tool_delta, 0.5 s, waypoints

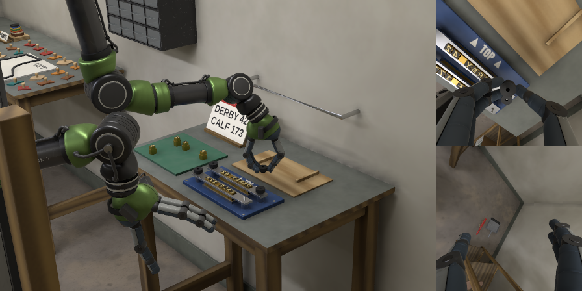R -99 659 1032, 67 74 -8, 74 -67 -9, 126, tips 0 -75 146, 12 74 147, -12 74 147. L 90 803 1640, 0 100 0, 97 0 -24, 17, tips 0 17 145, 12 -17 146, -12 -17 146. Base. Camera 888, -2 41 91, 100 4 0

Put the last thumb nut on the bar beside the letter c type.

R500500500500500500500i500500500m500500500 L406466495500499476485t500493498i500506498m500505498 B500500500
